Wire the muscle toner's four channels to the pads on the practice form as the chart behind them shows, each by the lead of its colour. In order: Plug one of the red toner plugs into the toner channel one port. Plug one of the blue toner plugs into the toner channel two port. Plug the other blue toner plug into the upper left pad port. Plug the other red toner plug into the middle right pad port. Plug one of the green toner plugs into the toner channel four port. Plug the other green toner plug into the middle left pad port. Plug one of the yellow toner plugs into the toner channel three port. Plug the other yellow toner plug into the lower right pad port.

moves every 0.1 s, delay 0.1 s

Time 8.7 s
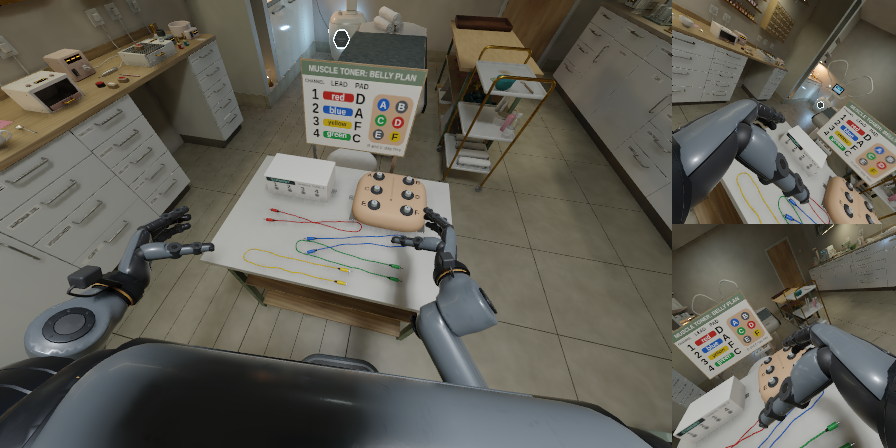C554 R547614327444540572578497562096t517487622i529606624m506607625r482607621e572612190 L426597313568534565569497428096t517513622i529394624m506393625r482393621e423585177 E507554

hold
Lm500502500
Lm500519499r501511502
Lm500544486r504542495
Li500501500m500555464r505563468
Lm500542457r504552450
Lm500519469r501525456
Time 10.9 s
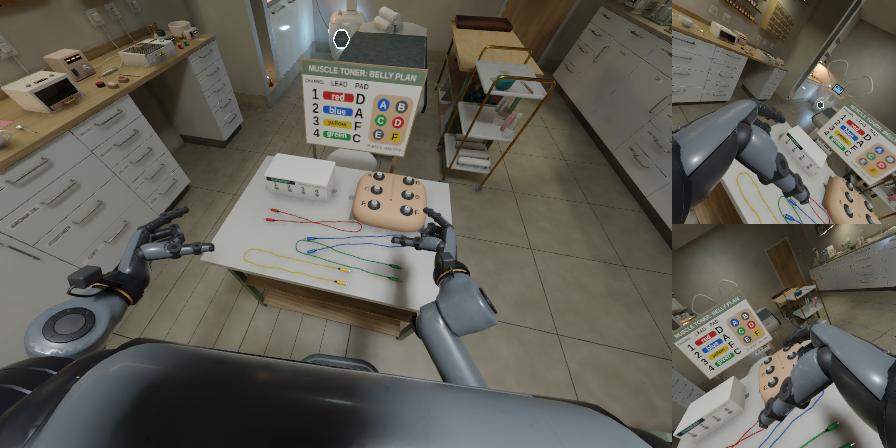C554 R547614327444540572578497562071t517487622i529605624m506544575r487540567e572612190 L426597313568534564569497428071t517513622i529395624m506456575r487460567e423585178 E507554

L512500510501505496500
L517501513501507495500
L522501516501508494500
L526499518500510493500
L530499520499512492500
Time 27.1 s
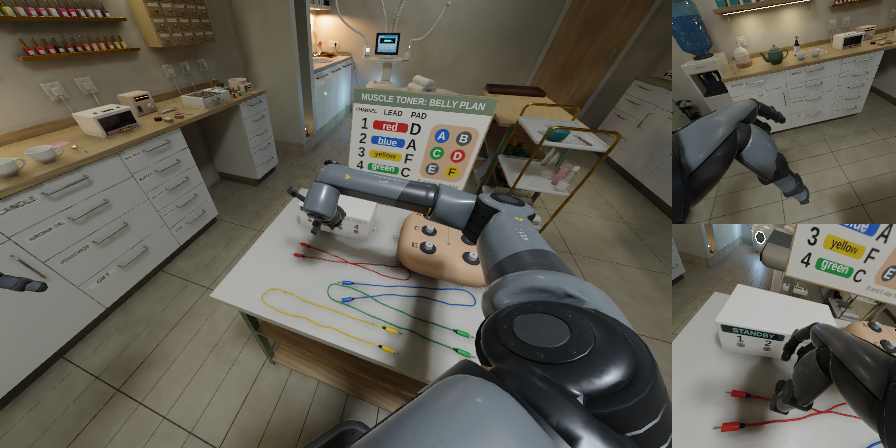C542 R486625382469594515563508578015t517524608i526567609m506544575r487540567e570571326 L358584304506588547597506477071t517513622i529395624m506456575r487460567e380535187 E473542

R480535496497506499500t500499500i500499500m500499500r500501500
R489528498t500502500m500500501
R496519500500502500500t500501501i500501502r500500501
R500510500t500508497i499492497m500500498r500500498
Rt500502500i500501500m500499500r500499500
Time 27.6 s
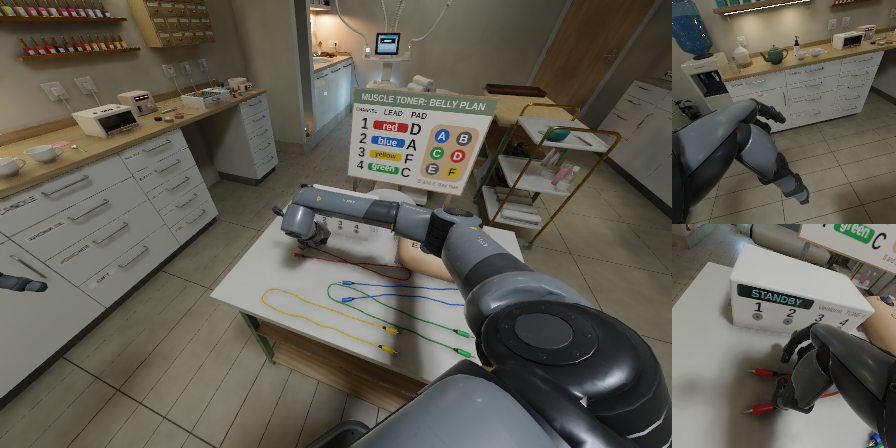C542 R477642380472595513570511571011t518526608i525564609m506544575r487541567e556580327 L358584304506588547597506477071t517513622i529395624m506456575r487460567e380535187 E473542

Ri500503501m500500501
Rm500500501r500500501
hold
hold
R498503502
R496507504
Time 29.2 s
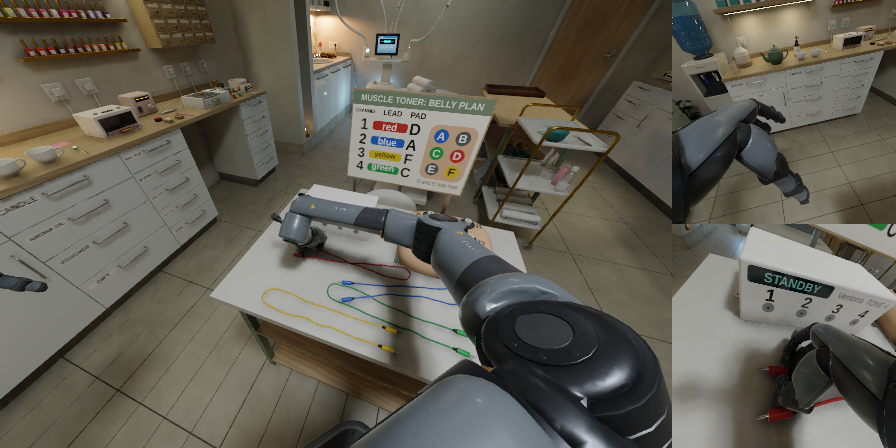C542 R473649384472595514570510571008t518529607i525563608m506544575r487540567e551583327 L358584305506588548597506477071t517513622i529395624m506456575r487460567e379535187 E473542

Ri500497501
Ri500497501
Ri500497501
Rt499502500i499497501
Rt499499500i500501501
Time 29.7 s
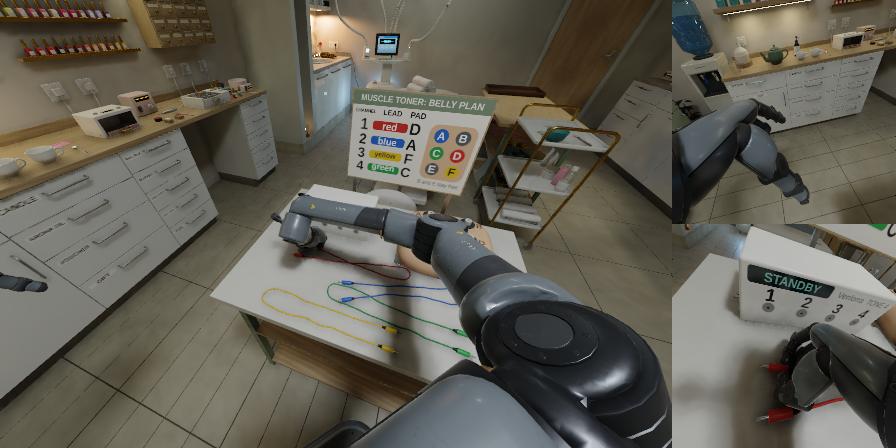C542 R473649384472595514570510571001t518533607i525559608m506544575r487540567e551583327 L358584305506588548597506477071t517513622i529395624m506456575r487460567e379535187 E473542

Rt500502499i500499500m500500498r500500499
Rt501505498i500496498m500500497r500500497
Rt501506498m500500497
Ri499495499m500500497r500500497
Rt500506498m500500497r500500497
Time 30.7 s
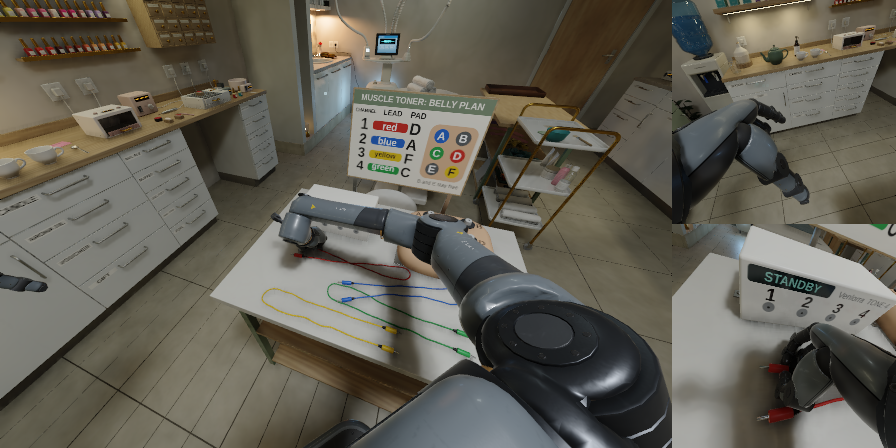C542 R473649384472595514570510571000t517535606i525557607m506544568r487540560e551583327 L358583304506588548597506477071t517513622i529395624m506456575r487460567e379535187 E473542

R499488500499504502500t501509497m500500497r500501498
R499481501500509505500t502508497m500501498r500501498
R499481500500513507500t502505499i500496499m500501498
R498485500500515507500t502503499r500501499
R498490501500516507500e495504499
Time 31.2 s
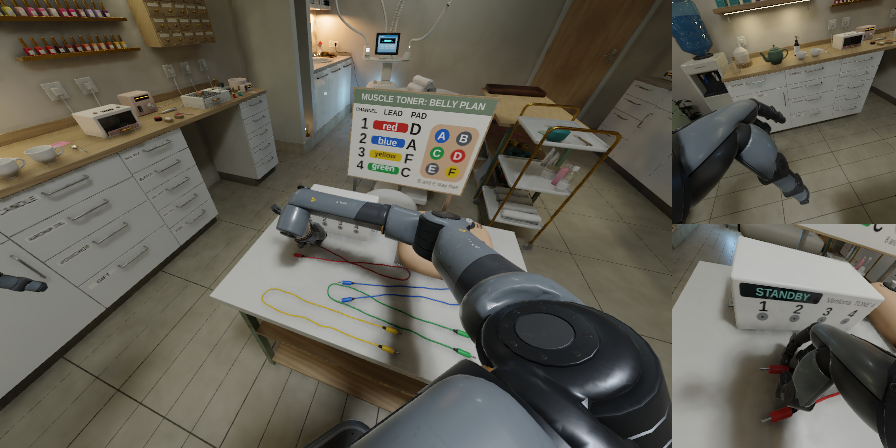C542 R473643384468593516577516562000t516535607i525557608m506545564r487542557e551581327 L358583304506588547597506477071t517513622i529395624m506456575r487460567e380535187 E473542

R498492502500517508500e495506498
R498494501500517508500t501504498
R498493501500516508500
R499494500500516507500e496496502
R498494500500516507500e495494503
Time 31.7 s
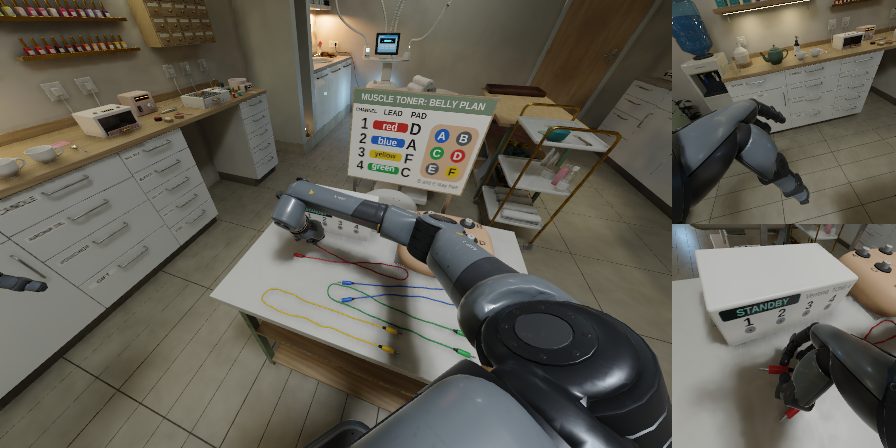C542 R472638385461588527589528537000t517535607i525557609m506545563r486543556e549583327 L358583304506588547597506477071t517513622i529395624m506456575r487460567e380535187 E473542

R498494501500516508500e495497502
R497495501499516508500e494501500
R497495502500516508500e494503499
R497495502500517508500
R496497502500517507500
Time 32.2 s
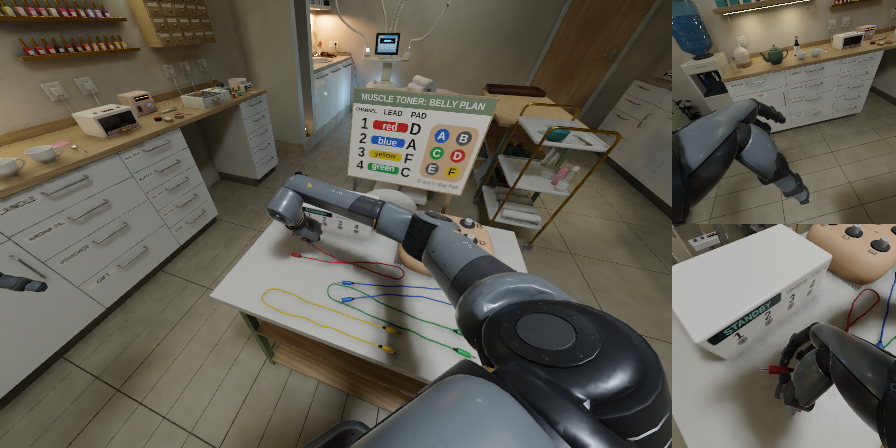C542 R470635386459582539591541509000t517535607i525557609m506545563r486543556e546582327 L358583304506588547597506477071t517513622i529395624m506456575r487460567e379535187 E473542

R495497503500516507500
R494499504500516508500e492497501
R494501505500516508500e493496501
R495502505500516508500
R496503503500516508500
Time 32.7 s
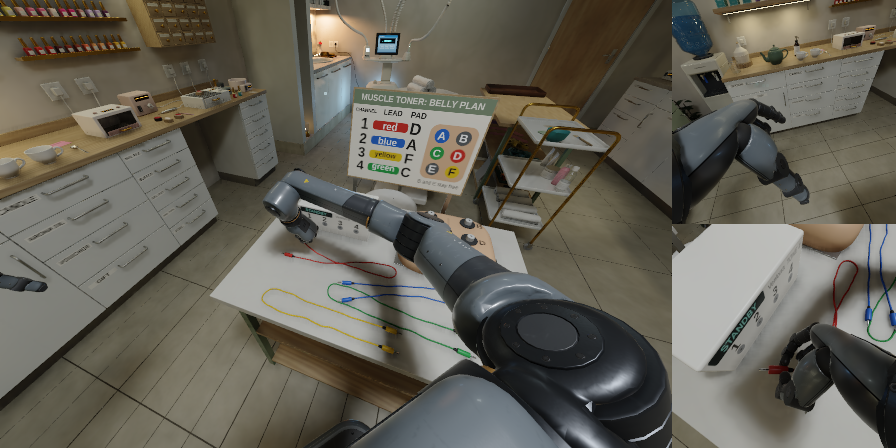C542 R468634388461577551582554482000t517535607i525557609m506545563r486543556e542582327 L358584304506588547597506477071t517513622i529395624m506456575r487460567e380535187 E473542

R496503502500516508500
R497504502500516508500
R497505503500516508500
R497506504500517508500
R498508506500516507500
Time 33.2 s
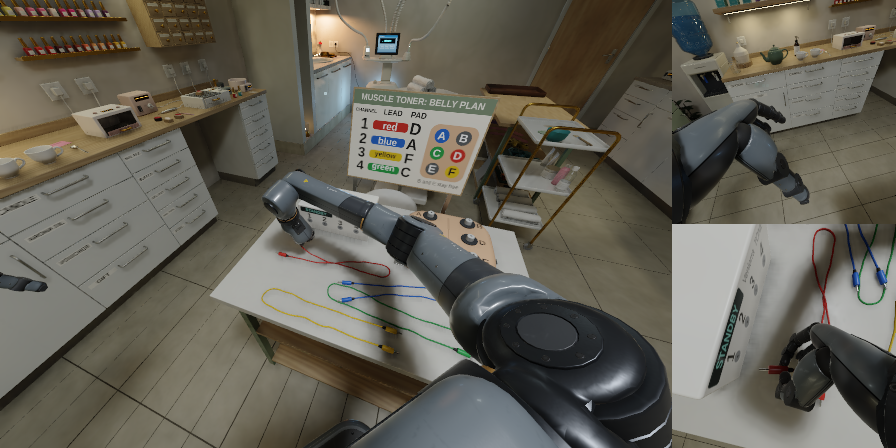C542 R466636390467571562565565460000t517535607i525557609m506545563r486543556e538584326 L358583304506588547597506477071t517513622i529395624m506456575r487460567e379535187 E473542

R500511510500515507500
R502512513501511506500
R503510511501506503500
R503506508t501505498
hold
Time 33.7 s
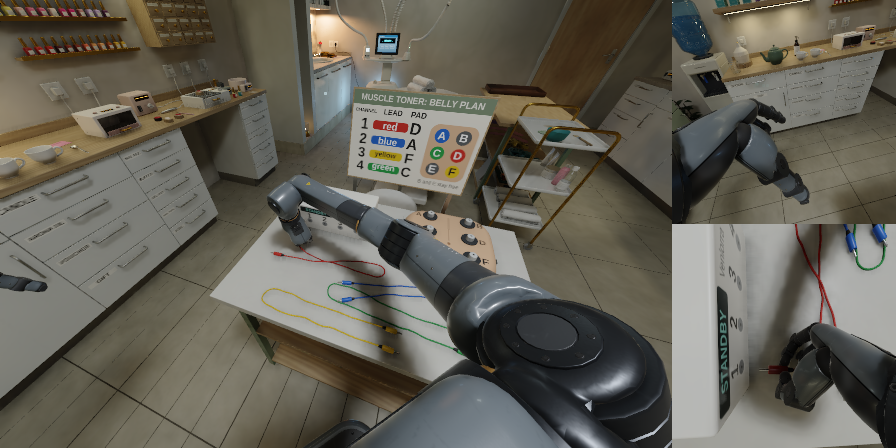C542 R466641395475568569546571447000t517535607i525557609m506545563r486543556e534585325 L358583304506588547597506477071t517513622i529395624m506456575r487460567e380535187 E473542

hold
R500500499
hold
hold
R501500501
R503500504
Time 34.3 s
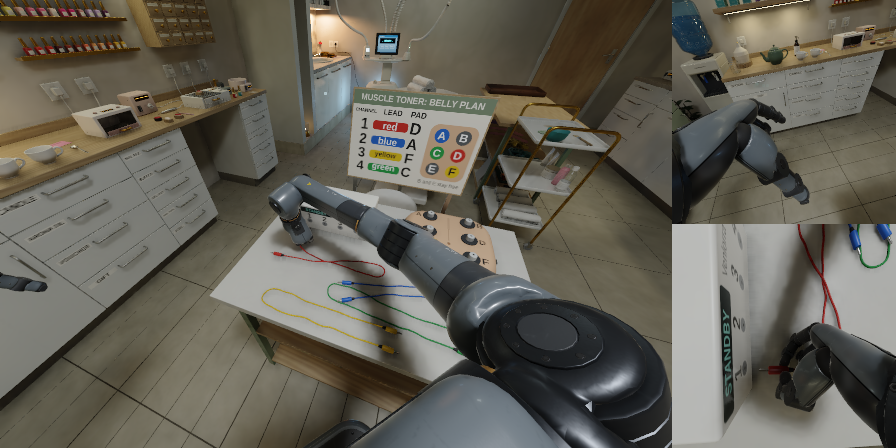C542 R467642396475568569546571447000t516535607i525557609m506545563r486543556e534585325 L358583304506588547597506477071t517513622i529395624m506456575r487460567e380535187 E473542

R506499507
R506499508
R506500508
R504500507
R503499505
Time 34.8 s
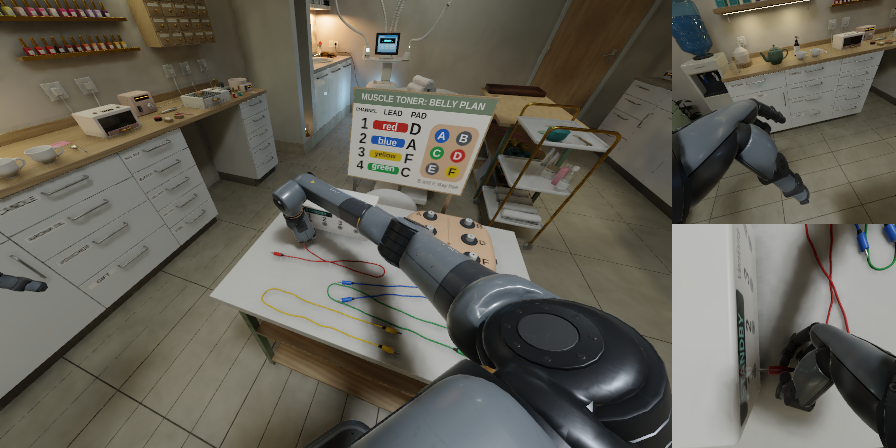C542 R469642399475568569546571447000t516535607i525557609m506545563r486543556e534584326 L358583304506588547597506477071t517513622i529395624m506456575r487460567e379535187 E473542

R502498502
R502496501
R503495500
R503494500t502505498i499495498
Rt502506497i499494497
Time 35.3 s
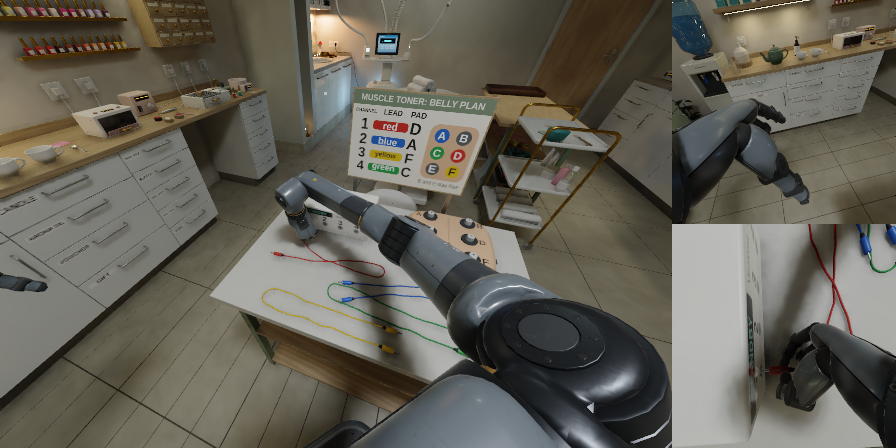C542 R470640401475568569546571447000t516535607i525557609m506545563r486543556e535583326 L358583304506588547597506477071t517513622i529395624m506456575r487460567e380535187 E473542

Rt503508497i500493496
Rt503509496i500492495
Rt503510496i499491495
Rt503511495i499490494
hold
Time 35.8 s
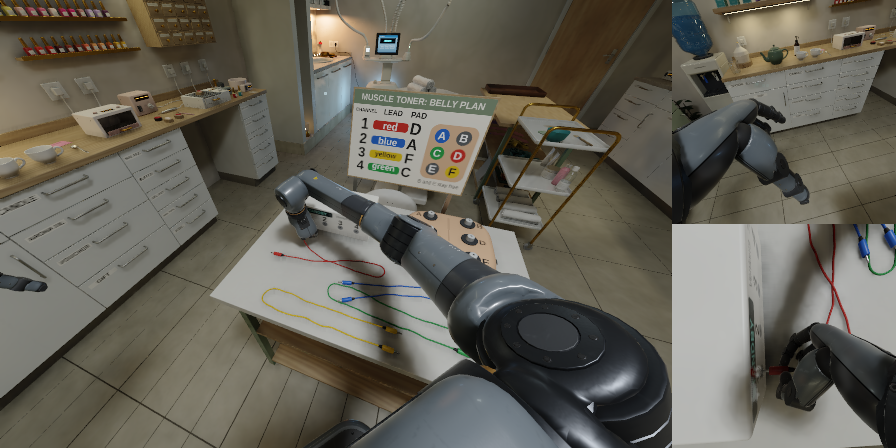C542 R471640400475568569546571447000t516535607i525557609m506545563r486543556e536583326 L358583304506588547597506477071t517513622i529395624m506456575r487460567e380535187 E473542

Ri499489494
hold
Rt504513493i499487492m500500501
R501499503499502501500t505520488i498481487r500500501
R501499505497504501500t506522487i499480486
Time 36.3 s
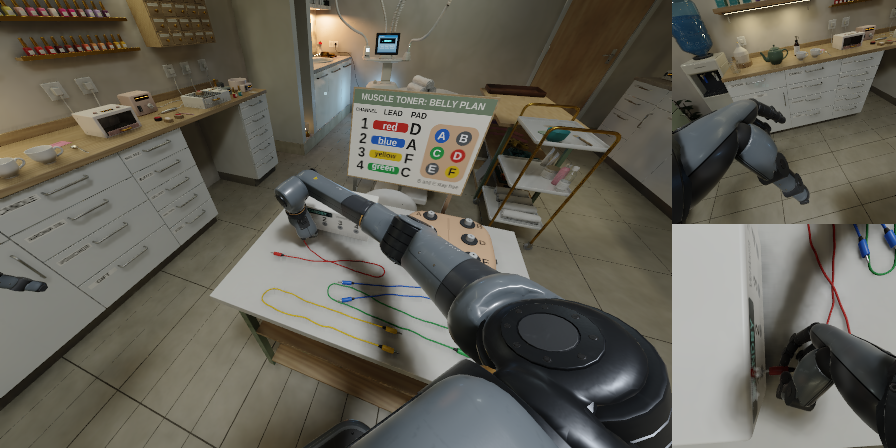C542 R471640401475568569546571447000t515536607i525557609m506545564r486543556e536583326 L358583304506588547597506477071t517513622i529395624m506456575r487460567e380535187 E473542

R502499508497505501500t506522487
R502498511497506501500i499479485m500500499r500500499
R503499512496507502500
R503498512496506502500
R504498513497505501500
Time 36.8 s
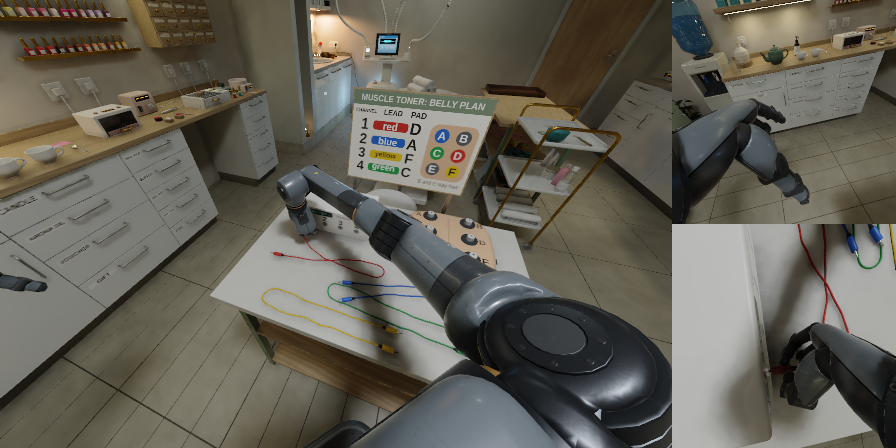C542 R471640404480573566538568437000t512539606i525557609m506545563r486543556e530580327 L358583305506588548597506477071t517513622i529395624m506456575r487460567e380535187 E473542

R503498513498504501500
hold
R501498508
R501498507502499500500
R501498505503496499500
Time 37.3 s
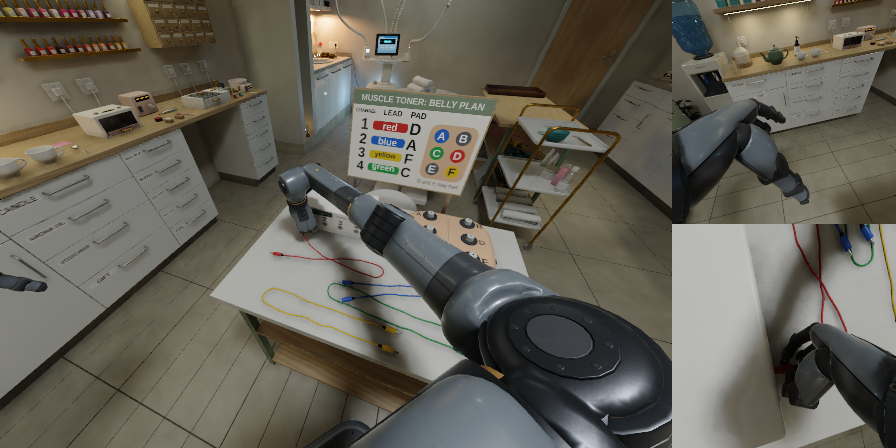C542 R472640405482574564534566433000t511541605i525557609m506545563r486543556e525577327 L358583305506588548597506477071t517513622i529395624m506456575r487460567e380535188 E473542

R502499503505493498500
R502499500507491498500
R501499499506492498500
R501499499504494498500
R501499499502496499500
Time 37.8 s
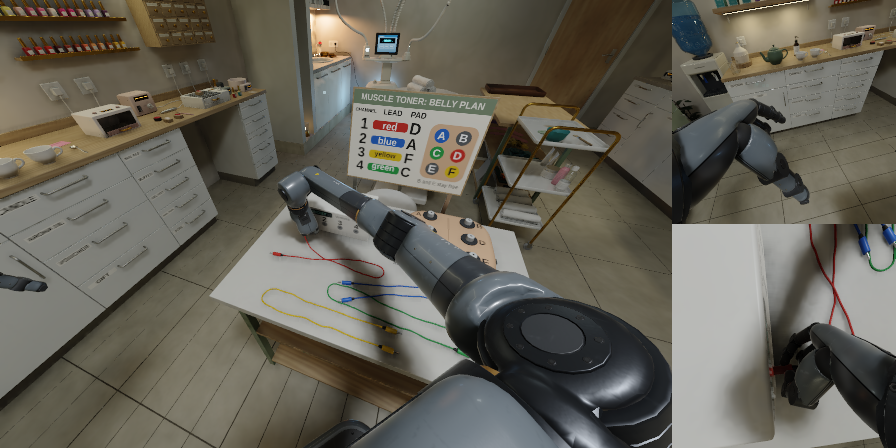C542 R472640404477569568544570443000t511540606i525557609m506545563r486543556e532581327 L358583304506588547597506477071t517513622i529395624m506456575r487460567e379535187 E473542

hold
hold
R500499499t509517490i498479486
R499499498t509515492i499481488
R499499497t507509495i499487491m500500503r500499502
R499499498t505498499i500498496m500500506r500499505
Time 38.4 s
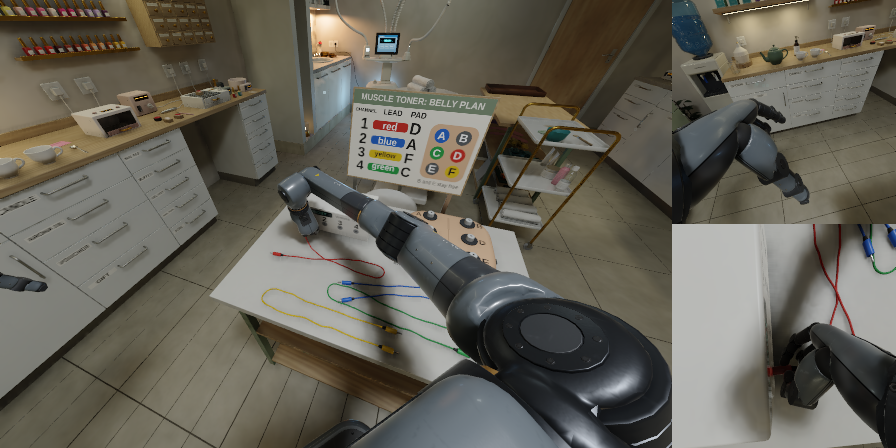C542 R472640404476569568545570445000t512539607i525557610m506545563r486543556e533581327 L358583304506588547597506477071t517513622i529395624m506456575r487460567e379535187 E473542

Rt503491502i501506499m500498509r500498510
Rt503490502i501508500m500499509r500499509
Rt504490502i501507501m500500507r500500508
Rt502496500m500501506r500500505
Ri500501500m500501504
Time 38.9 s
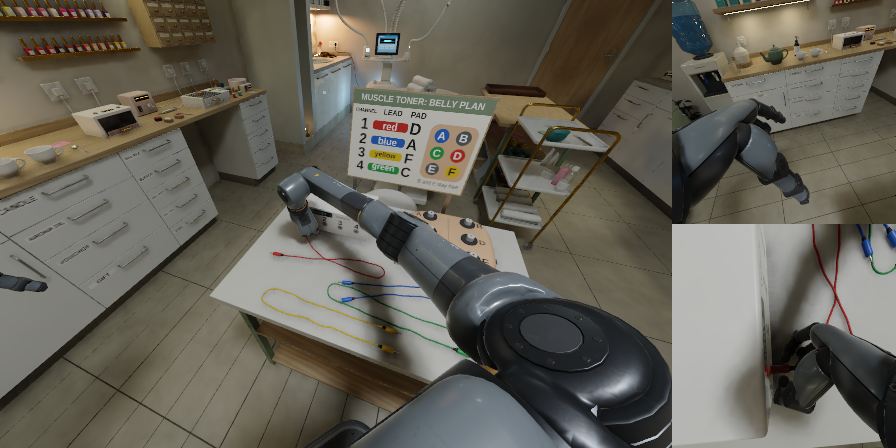C542 R471639404476569569545571446010t517528609i526565609m506543574r487540568e534581327 L358583304506588547597506477071t517513622i529395624m506456575r487460567e380535187 E473542

Rt500501499i500499500
hold
Rr500500499
Rm500501500r500500498
hold
R501499499r500500498
R502495496500497499500m500501500
R504490492501494498500m500500499
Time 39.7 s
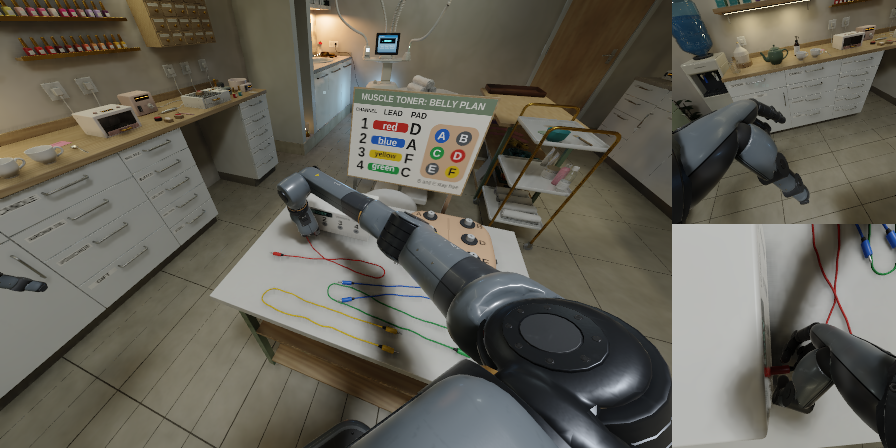C542 R472639403476569568546570446009t517528608i526564609m506544576r487540567e534582327 L358584304506588547597506477071t517513622i529395624m506456575r487460567e380535187 E473542

R507481488502490496500e521503501
R509475485502485495500e525502501
R510479484501483494500
R511487483501482493500
R511494482502482493500
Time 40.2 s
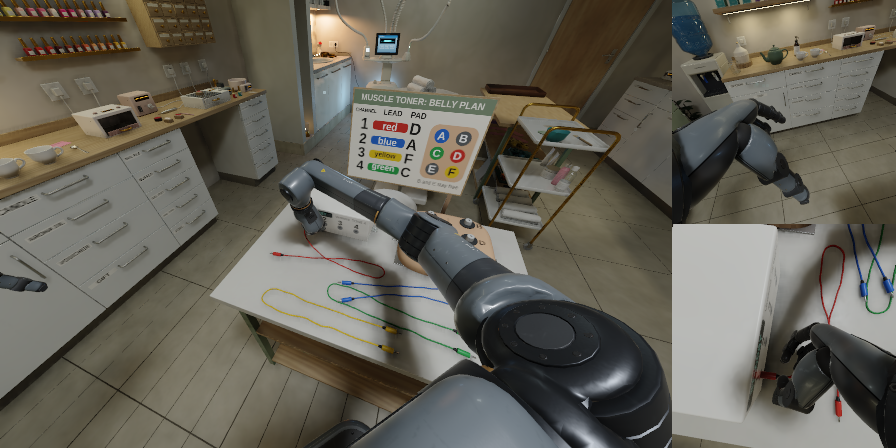C542 R476630396466569563563567461009t517528608i526564609m506544575r487540567e545582327 L358583304506588547597506477071t517513622i529395624m506456575r487460567e379535187 E473542

R512497480502482494500
R514499478502482494500
R515500476502482493500
R514499477501483493500
R513499477501483494500
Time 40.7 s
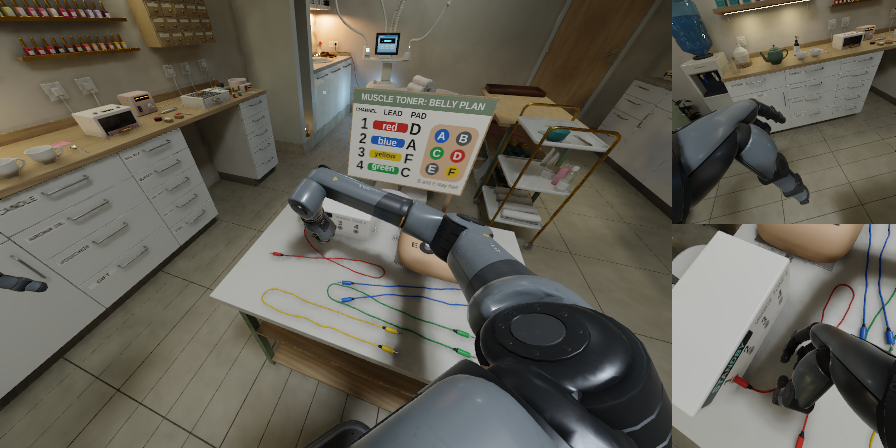C542 R482629384455572553580559488009t517528608i526564609m506544575r487540567e560582325 L358584304506588547597506477071t517513622i529395624m506456575r487460567e379535187 E473542

R513500477502482494500
R514500477502482493500
R515500477501482493500
R514500477501482494500
R513500477502483494500
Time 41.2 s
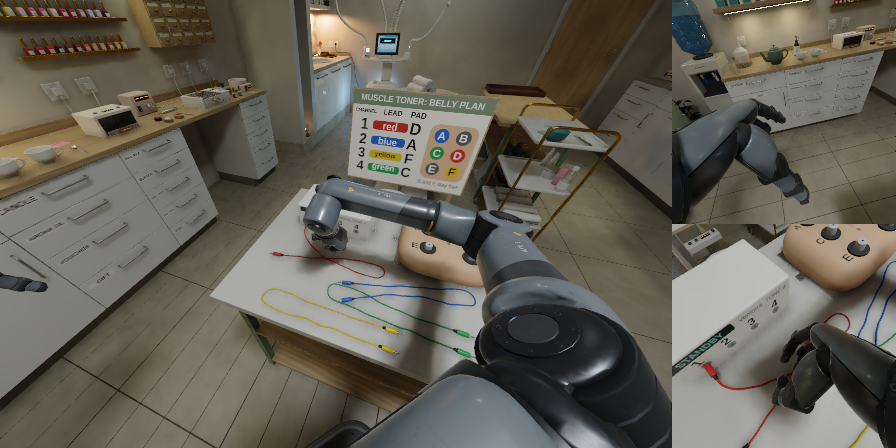C542 R490629371449576539586549517009t517528608i526564609m506544575r487540567e574577322 L358584304506588547597506477071t517513622i529395624m506456575r487460567e379535187 E473542

R513499477502483493500
R514499477502482493500
R514499478501482494500
R514500477501482494500
R513500477502483494500
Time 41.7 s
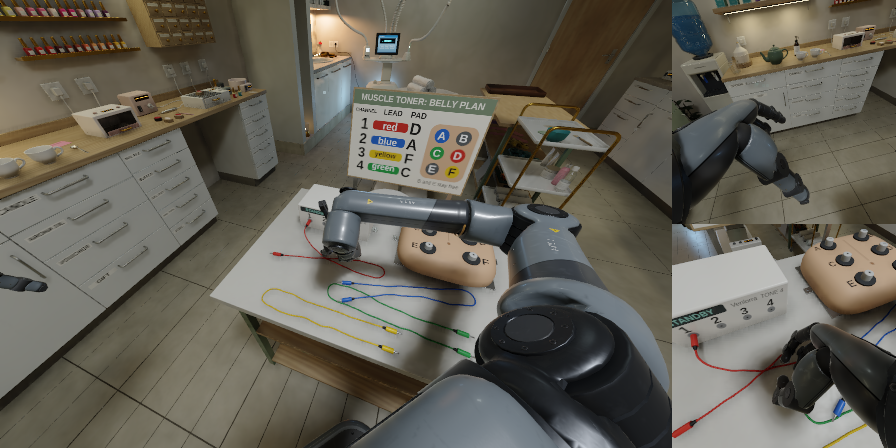C542 R497629358447581525580537547009t517528608i526564609m506544575r487540567e586570317 L358584304506588547597506477071t517513622i529395624m506456575r487460567e379535187 E473542

R513500477502483493500
R513499477502482493500
R513499477501482494500
R513500477501482494500
R512500478502482494500
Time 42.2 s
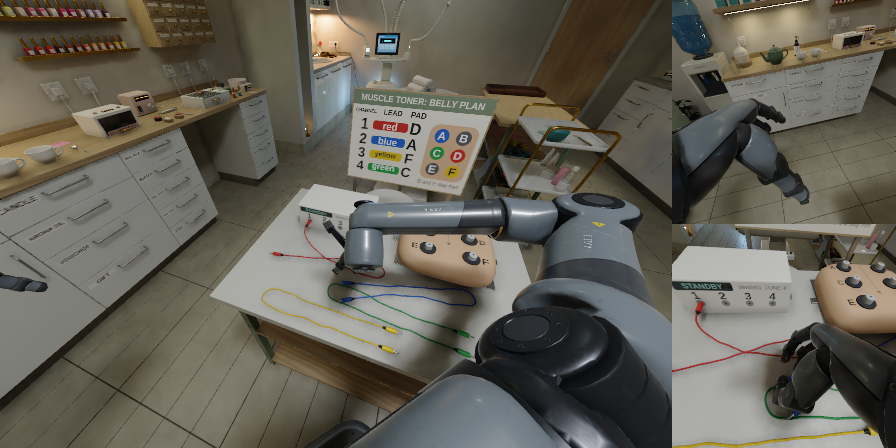C542 R504629345452587512564526572009t517528608i526564609m506544575r487540567e595560311 L358584304506588547597506477071t517513622i529395624m506456575r487460567e380535187 E473542

R512501478502482493500
R511502480502483493500
R510503482501483494500
R508506485501482494500
R507510489502482494500
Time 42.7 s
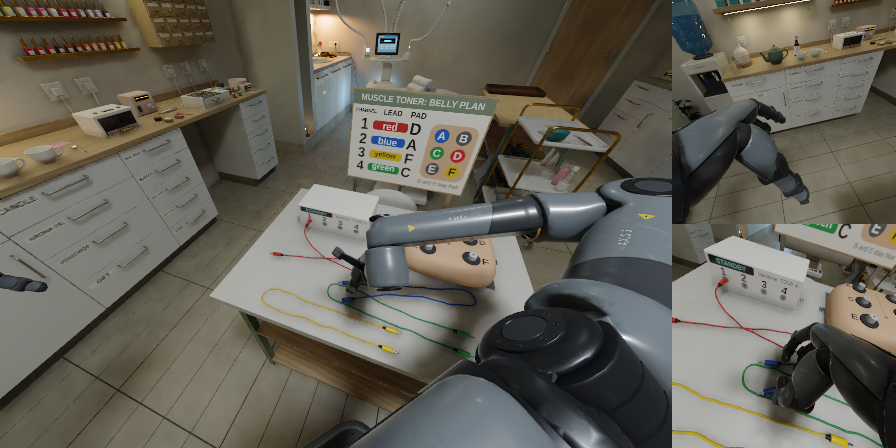C542 R510630334461592501540517590009t517528608i526564609m506544575r487540567e601550305 L358584304506588547597506477071t517513622i529395624m506456575r487460567e380535187 E473542

R504519494502484494500
R501526498501486495500
R500524500501491497500
R500517501
R500509500
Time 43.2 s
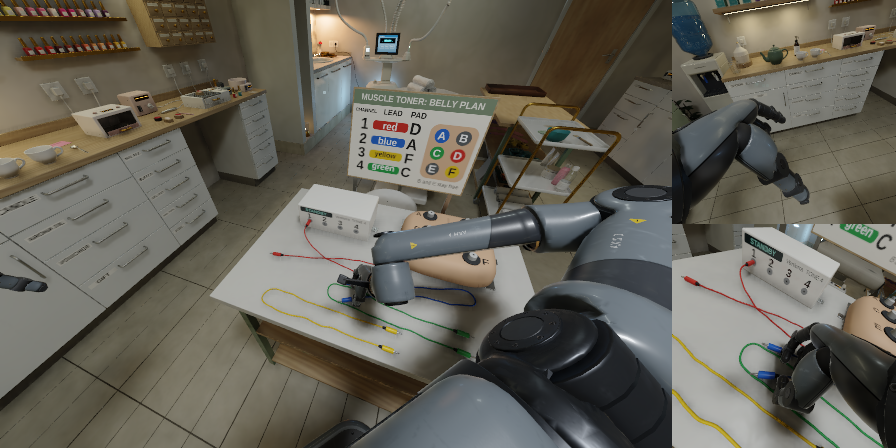C542 R512641332470595495518511598009t517528608i526564609m506544575r487540567e602552304 L358584304506588547597506477071t517513622i529395624m506456575r487460567e379535187 E473542

R500502500500500500500
hold
R500500500
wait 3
R498503500
R495507500500501500500
